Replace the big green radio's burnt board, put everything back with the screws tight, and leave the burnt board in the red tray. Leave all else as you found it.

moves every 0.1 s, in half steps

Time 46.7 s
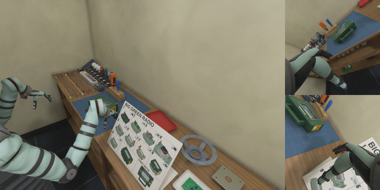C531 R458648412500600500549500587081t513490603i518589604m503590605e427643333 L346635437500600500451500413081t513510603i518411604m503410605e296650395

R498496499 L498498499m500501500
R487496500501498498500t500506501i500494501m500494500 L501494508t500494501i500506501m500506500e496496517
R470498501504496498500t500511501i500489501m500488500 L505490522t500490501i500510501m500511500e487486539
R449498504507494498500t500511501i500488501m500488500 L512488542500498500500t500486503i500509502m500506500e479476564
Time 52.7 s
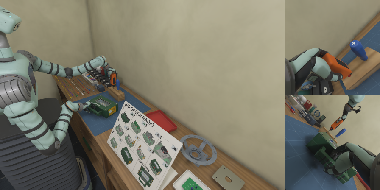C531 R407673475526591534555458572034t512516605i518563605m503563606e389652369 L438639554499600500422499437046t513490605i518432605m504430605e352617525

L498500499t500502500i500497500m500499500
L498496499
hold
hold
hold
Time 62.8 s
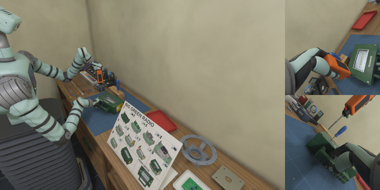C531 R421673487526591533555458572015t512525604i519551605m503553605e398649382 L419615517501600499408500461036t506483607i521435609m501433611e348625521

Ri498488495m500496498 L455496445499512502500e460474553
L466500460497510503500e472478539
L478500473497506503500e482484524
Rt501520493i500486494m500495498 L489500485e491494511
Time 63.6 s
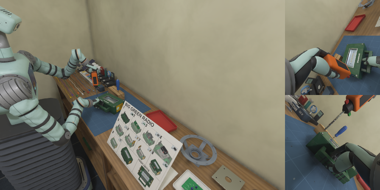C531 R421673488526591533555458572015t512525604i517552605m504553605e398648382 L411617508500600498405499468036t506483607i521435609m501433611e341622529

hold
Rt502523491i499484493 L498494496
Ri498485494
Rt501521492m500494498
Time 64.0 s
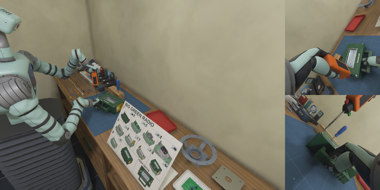C531 R421673487526591533555458572015t512525604i518552605m504553605e398648382 L411617508499600498405499468036t506483607i521435609m501433611e341621529

L501500496
L504504493
Rt501520493i499485494 L504504493
Ri499486494 L501506496
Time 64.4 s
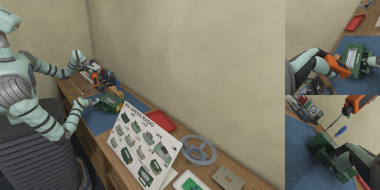C531 R421673487526591533555458572015t512525604i518552605m504553605e398648382 L412619508499600498405499468036t506483607i521435609m501433611e341623527

Rt501519494m500495498 L500512497
Ri499487495 L500518497
Rt501518494 L498518496
L497522497
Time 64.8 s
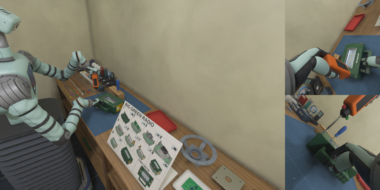C531 R420673487526591533555458572015t512526604i518552605m504553605e398648382 L412621507500600498405500468036t505483607i521435609m501433611e340625526

R500496500t501516495
Ri499487495
Rt500515495m500495498
hold
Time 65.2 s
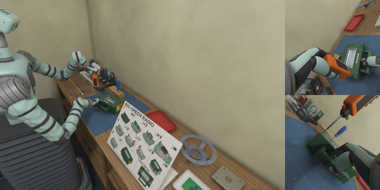C531 R420673487526591533555458572015t512525604i517552605m503553605e398648382 L412621507500600499405500468036t505483607i521435609m501433611e340625526

Ri500487495
Rt501516495i500486495 L500518500
L500512500
L500510500
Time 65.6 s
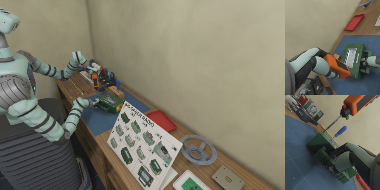C531 R420673487526591533555458572015t512525604i518552605m503553605e398648382 L412620507500600498405499468036t505483607i521435609m501433611e340624526

hold
L497510500
Rt501516495i499488495
hold
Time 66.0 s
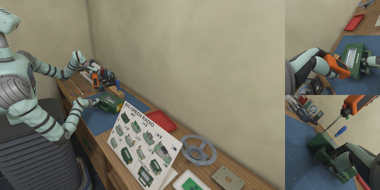C531 R421673487526591533555458572015t512525604i518552605m503553605e398648382 L412620507500600498405499468036t505483607i521435609m501433611e340624526

hold
hold
L498510499
Rt501517494i500487495
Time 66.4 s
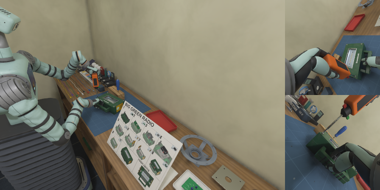C531 R421673487526591533555458572015t512525604i518552605m503553605e398648382 L412620507500600498405499468036t505483607i521435609m501433611e340624527

L498508499
hold
Rt501518494
hold
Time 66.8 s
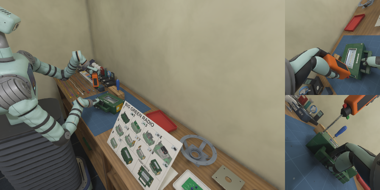C531 R421673487526591533555458572015t512525604i519552605m503553605e398648382 L412620507500600498405499468036t505483607i521435609m501433611e341624527

Rm500495497
hold
hold
Rt501519493i498486494
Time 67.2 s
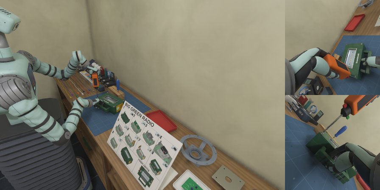C531 R421673487526591533555458572015t512525604i519552605m503553605e398648382 L412620507500600498405499468036t505483607i521435609m501433611e341624527

Rt501520493i498485494m501494498
Rt502521492
Rt502522492
Rt502521492
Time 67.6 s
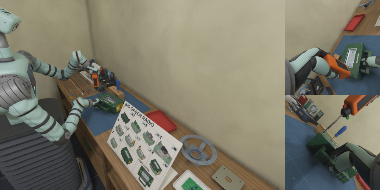C531 R421673487526591533555458572014t512525604i518552605m504553605e398648382 L412620507500600498405499468036t505483607i521435609m501433611e341624527

hold
Rt501519493i499486494
hold
Rt501517494m500495498
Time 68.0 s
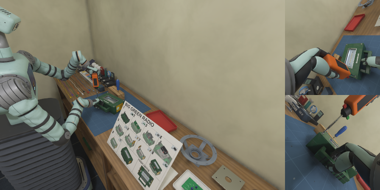C531 R421673487526591533555458572014t512525604i517552605m504553605e398648382 L412620507500600498405499468036t505483607i521435609m501433611e340624527

Ri500487495
hold
hold
hold
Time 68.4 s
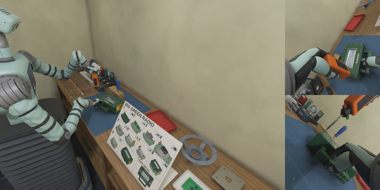C531 R421673487526591533555458572015t512525604i518552605m504553605e398648382 L412620507500600498405499468036t505483607i521435609m501433611e340624527

hold
hold
hold
L497496500500502500500
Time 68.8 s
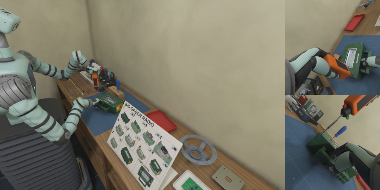C531 R421673487526591533555458572015t512525604i518552605m504553605e398648382 L412620507500600498405499468036t505483607i521435609m501433611e340624527

L497486500498502499500
L498484499
L500486497
L505490491
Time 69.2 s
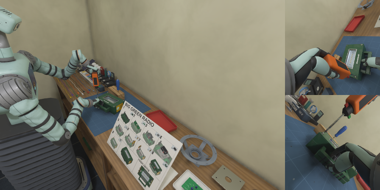C531 R421673488526591533555458572015t512525604i518551605m504552605e398648382 L412618507500600497405499469036t506483607i521435609m501433611e341622528

L512492486
L521486479
Rt502519494 L532480472e541488485
L548482459501508498500
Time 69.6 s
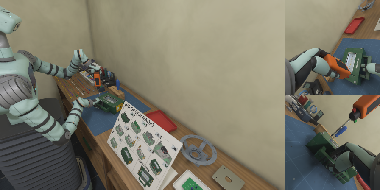C531 R421673488526591533555458572015t512525604i518551605m504552605e398648382 L419616503500600497405499469036t506483607i521435609m501433611e347620526

L561488447501516498500
L570492439500518500500
L577494434498520499500
Rt501517494m500496498 L581494433500522497500e558486444
